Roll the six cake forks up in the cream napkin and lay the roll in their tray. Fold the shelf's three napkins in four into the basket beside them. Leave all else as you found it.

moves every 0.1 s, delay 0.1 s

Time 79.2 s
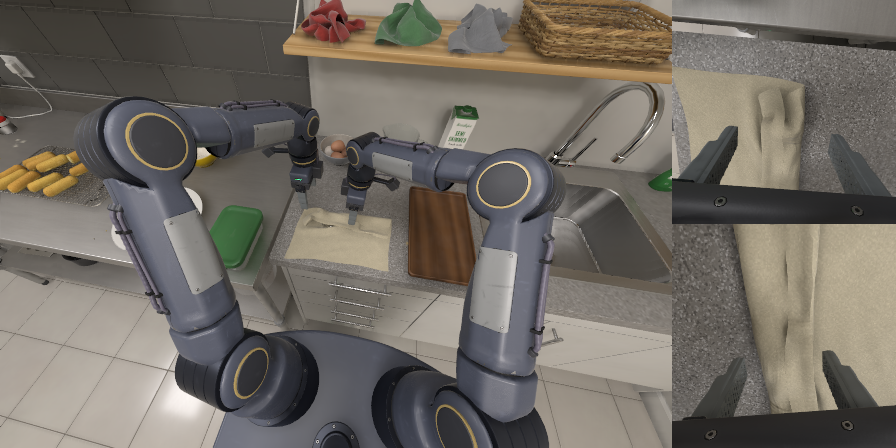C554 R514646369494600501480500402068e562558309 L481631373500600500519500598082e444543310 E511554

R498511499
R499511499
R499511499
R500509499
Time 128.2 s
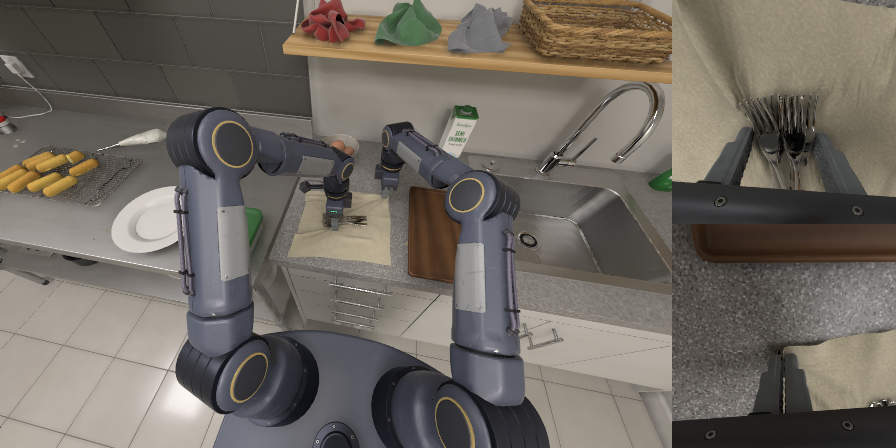C554 R543655395500600500489500401002e564579321 L501657370500600500511500599056e458552323 E511554

L501499503
L500499502500500500493
L500500502
L500500502501500500493
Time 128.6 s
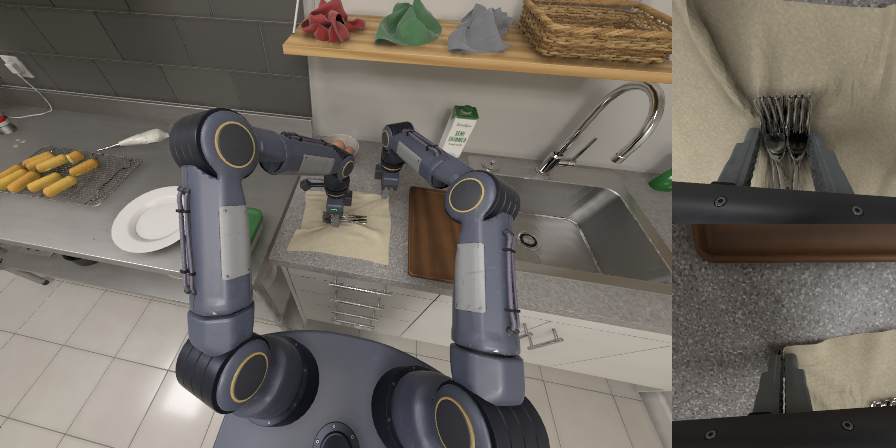C554 R543655395500600500489500401002e564579321 L502657371500600500510500599042e459552324 E511554

hold
hold
hold
L500499499500500500493
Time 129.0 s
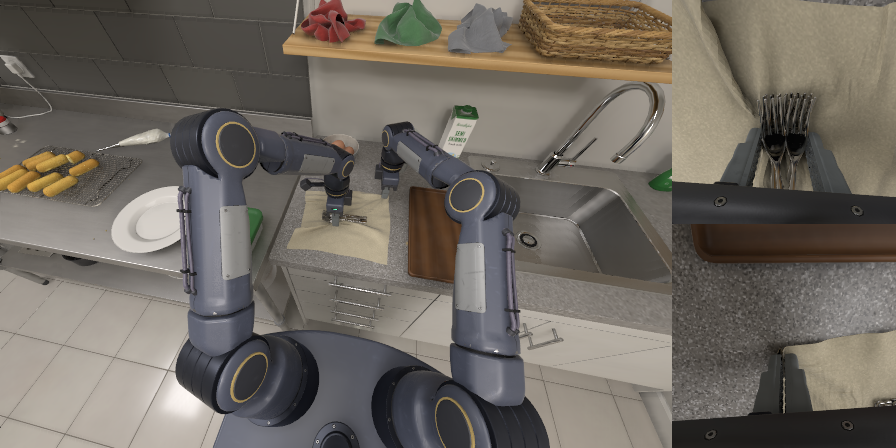C554 R543655395500600500489500401002e564579321 L502657372500600500510500599039e459553324 E511554

hold
hold
L500500499
hold
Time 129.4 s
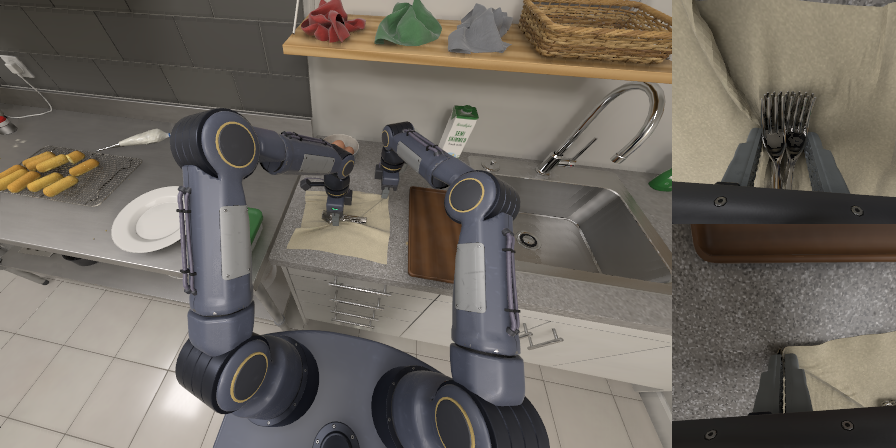C554 R543655395500600500489500401002e564579321 L502657372500600500510500599038e459553324 E511554

hold
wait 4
L500497499
L500494499
L500492499
